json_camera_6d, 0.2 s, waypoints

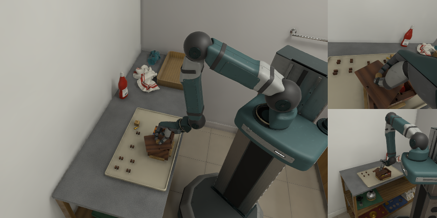R -26 153 1178, -44 81 38, -62 -59 53, 6, tips 16 31 124, 16 60 126, 7 45 62. Base. Camera 1047, 6 -71 -70
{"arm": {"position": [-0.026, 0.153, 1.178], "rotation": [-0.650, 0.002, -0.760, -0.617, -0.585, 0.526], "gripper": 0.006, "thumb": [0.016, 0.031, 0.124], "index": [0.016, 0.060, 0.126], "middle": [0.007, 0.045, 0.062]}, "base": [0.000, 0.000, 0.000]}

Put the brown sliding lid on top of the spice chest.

{"arm": {"position": [-0.028, 0.152, 1.178], "rotation": [-0.580, 0.297, -0.759, -0.779, -0.474, 0.410], "gripper": 0.000, "thumb": [0.016, 0.039, 0.122], "index": [0.017, 0.054, 0.124], "middle": [0.007, 0.045, 0.063]}, "base": [0.000, 0.000, 0.001]}
